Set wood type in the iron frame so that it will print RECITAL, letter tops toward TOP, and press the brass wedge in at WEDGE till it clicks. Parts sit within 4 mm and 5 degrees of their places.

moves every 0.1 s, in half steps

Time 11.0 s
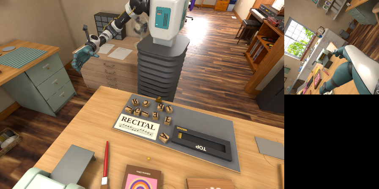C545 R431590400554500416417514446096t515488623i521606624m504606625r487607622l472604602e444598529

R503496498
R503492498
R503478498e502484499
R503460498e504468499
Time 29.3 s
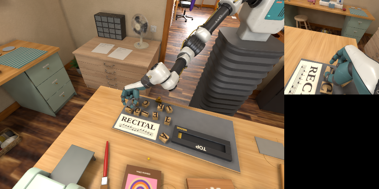C545 R485626359478589459412500548014t516526623i516567624m506544573r490540565l479539559e574580425

R503516500i499510502r500500501l500500501
R502512503r500500501
R504508502
R502502503
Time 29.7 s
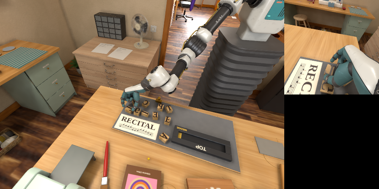C545 R485630358477589460413500548025t515519624i515575625m506544574r490540566l479539559e575580424

R501498504
R495494506
R493494508
R493494508
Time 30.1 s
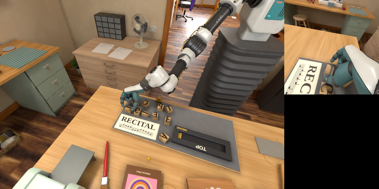C545 R484631359477589460413500548026t515518624i515575625m506544574r490540566l479539559e574579424

hold
hold
R507496500
R510496497
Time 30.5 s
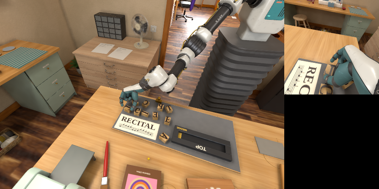C545 R483631359477589460413500548026t515518624i515575625m506544574r490540566l479539559e574579424

hold
hold
hold
R502496503497502500500
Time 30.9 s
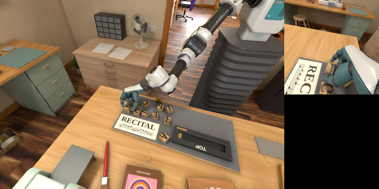C545 R484631359477589459413500549026t515518624i515575625m506544574r490540566l479539559e574579424

R505498504
R505500504498502501500
R504502502
hold
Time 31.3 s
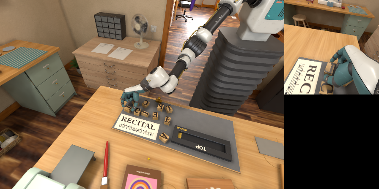C545 R484632359477588459413500550026t515518624i515575625m506544574r490540566l479539559e575580424

hold
R502496503
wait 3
Rt500506500i500494500
Rt500502500i500498500
Rt500507499i500493499m500500499r500500499l500500499
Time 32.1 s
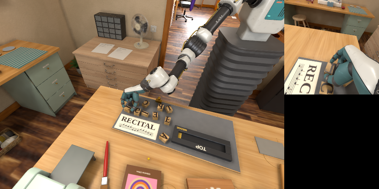C545 R484632359477588459413500550021t515522624i516572625m506544574r490540566l479539559e575580424

Rt500504500i500495500m501500500r499500500l501500500
Rr499500500l501500500
Rt500501500i500499500
Rt500506499i500494498m500500498r500500498l500500499
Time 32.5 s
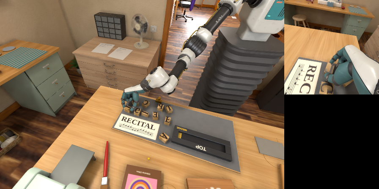C545 R484632359477588459413500550019t515523624i515570626m507544574r489540566l479539559e575580424

Rt500512497i501488496m499500497r501500497l500500497
R503494500t501513497
R503486500t501514497i502487497m500500497r500500497
R504476502m500500497r500500497l501501498
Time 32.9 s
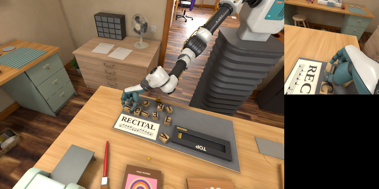C545 R484631359477588459413500550017t515524624i515568625m506544570r490540562l479539556e574580424

R504462502m500500497l501501498
R510452497500498500500m500500497r500500497l501501498
R532450483502484499500m500500497l500500498
R554456469503472498500m500500497r500501497l500500498
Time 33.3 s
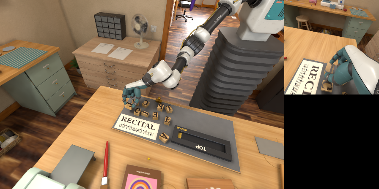C545 R486624358478588458411500546017t515524624i515568625m506544567r490540560l479540554e573580428

R570472463505462496500
R576484461505460494500m500500497r500501498l500501498
R577494462504458495500
R576496461502458496500
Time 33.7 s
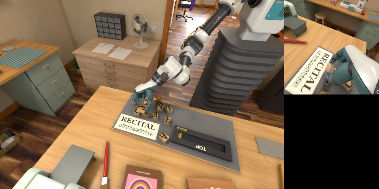C545 R503620349494590457402502518017t515524624i515568625m506544563r490541557l478541552e575584433

R574498462502458499500m500501499r499501499l500501499
R576496461499458498500
R577496459499456498500
R577496459499456498500r500502499
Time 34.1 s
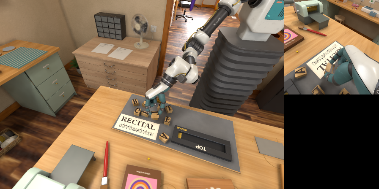C545 R518620341507590458401503489017t515524624i515568625m506545563r490542556l478542551e578587435

R579496458497458500500
R579496458497458500500
R580496457494458499500
R583496455494458499500
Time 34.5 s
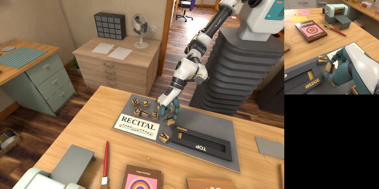C545 R534621332520589460408503461017t515524624i515568625m506545563r490543556l478542551e582590434

R583496455497458500500
R587494452497458500500
R587496452497458500500
R588498451497458500500
